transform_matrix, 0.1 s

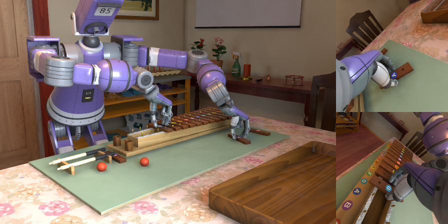R 393 167 91, 0 0 -100, -19 98 0, 33, tips 15 22 125, 23 70 125, 7 70 125, -11 44 55. L 541 460 26, 0 0 -100, -13 -99 0, 26, tips 15 -26 125, 24 -67 126, 6 -67 126, -10 -40 66. Base. Camera 1517 -529 448, -82 53 -23, 55 84 0
right matrix: -0.982 -0.190 0.002 0.393 -0.190 0.982 0.003 0.167 -0.003 0.003 -1.000 0.091; gripper: 0.033; thumb: 0.015 0.022 0.125; index: 0.023 0.070 0.125; middle: 0.007 0.070 0.125; ring: -0.011 0.044 0.055
left matrix: 0.992 -0.126 -0.001 0.541 -0.126 -0.992 0.003 0.460 -0.001 -0.003 -1.000 0.026; gripper: 0.026; thumb: 0.015 -0.026 0.125; index: 0.024 -0.067 0.126; middle: 0.006 -0.067 0.126; ring: -0.010 -0.040 0.066
base: 0.000 0.000 0.000

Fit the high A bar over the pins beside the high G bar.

right matrix: -0.982 -0.190 0.002 0.393 -0.190 0.982 0.002 0.168 -0.002 0.002 -1.000 0.090; gripper: 0.035; index: 0.024 0.071 0.125; middle: 0.007 0.074 0.126
left matrix: 0.992 -0.128 -0.001 0.541 -0.128 -0.992 0.004 0.460 -0.002 -0.004 -1.000 0.026; gripper: 0.010; thumb: 0.015 -0.028 0.124; index: 0.024 -0.066 0.125; middle: 0.006 -0.066 0.125; ring: -0.010 -0.040 0.065
